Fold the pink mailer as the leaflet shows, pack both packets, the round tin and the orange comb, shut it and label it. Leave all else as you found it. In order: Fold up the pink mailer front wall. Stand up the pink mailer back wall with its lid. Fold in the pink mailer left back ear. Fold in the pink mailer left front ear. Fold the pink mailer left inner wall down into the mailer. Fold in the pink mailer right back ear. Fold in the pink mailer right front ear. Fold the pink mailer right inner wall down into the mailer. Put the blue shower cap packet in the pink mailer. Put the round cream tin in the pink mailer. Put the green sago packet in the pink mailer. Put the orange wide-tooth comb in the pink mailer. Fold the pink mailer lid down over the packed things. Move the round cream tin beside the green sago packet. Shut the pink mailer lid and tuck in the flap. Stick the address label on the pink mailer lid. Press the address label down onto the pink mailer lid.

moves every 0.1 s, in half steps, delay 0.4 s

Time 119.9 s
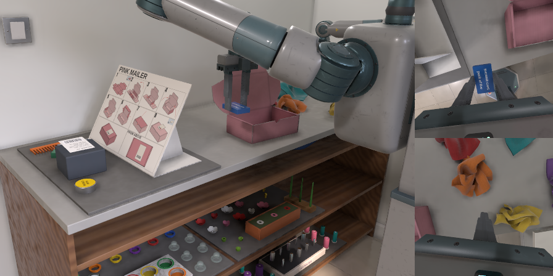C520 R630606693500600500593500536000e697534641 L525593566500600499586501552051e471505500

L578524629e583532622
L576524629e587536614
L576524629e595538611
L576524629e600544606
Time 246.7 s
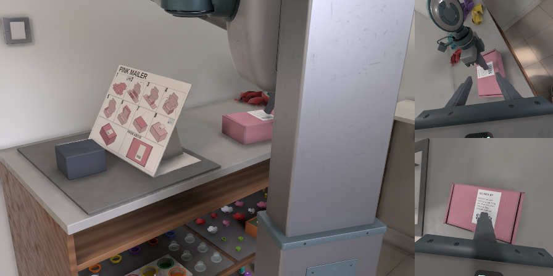C520 R561615624462592508580529552000e649504587 L553580599521573565541554427071e462497563

R511420496500500500540e523454491
R526400499500500500536
R542398507
R561408518
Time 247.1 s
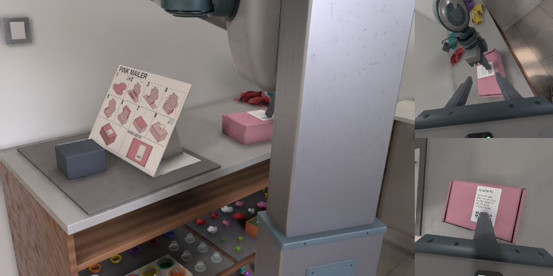C520 R561617623462592508581529552003e650505587 L553580599521573565541554427071e462497563

R575418527
R585428535
R588434539
R572450532e537484472
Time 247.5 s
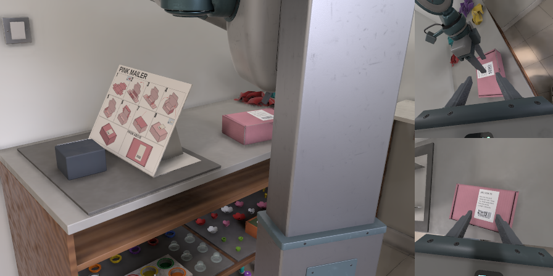C520 R565603623462592508581528552070e655497584 L553580599521573565541554427071e462497563

R544468517e518490486
Re504498497
hold
hold
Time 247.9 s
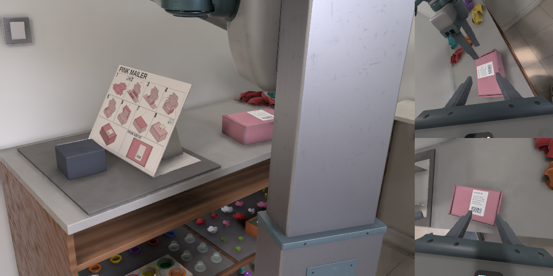C520 R577591629462592508580529552070e666493578 L553580599521573565541554427071e462497563

R500498498
hold
hold
hold
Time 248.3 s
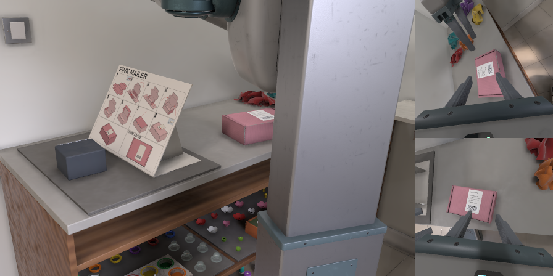C520 R583587631462592508580529552070e669492575 L553580599521573565541554427071e461497563

hold
hold
hold
hold
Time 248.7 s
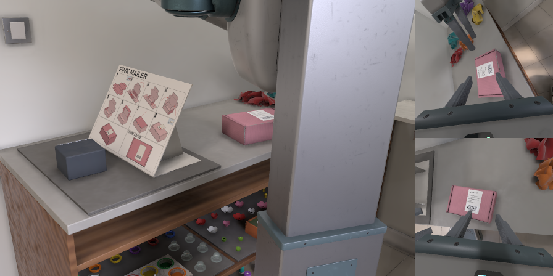C520 R583588631462592508580529552070e669492575 L553580599521573565541554427071e462497563

hold
hold
hold
hold
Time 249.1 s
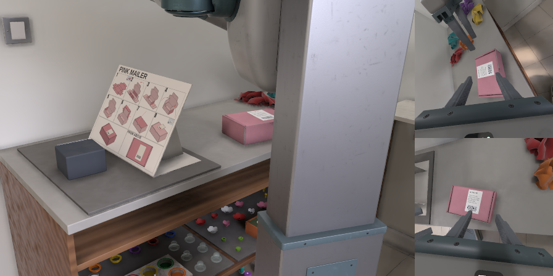C520 R583587631462592508580529552070e669492575 L553580599521573565541554427071e462497563

hold
hold
hold
hold
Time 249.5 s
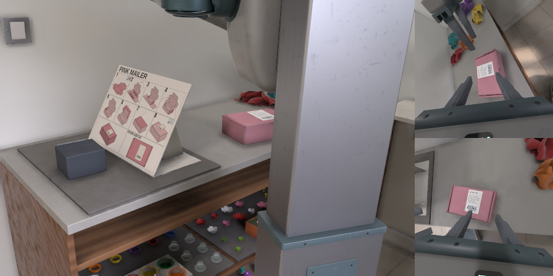C520 R583587631462592508580529552070e669492575 L553580599521573565541554427071e462497563

done
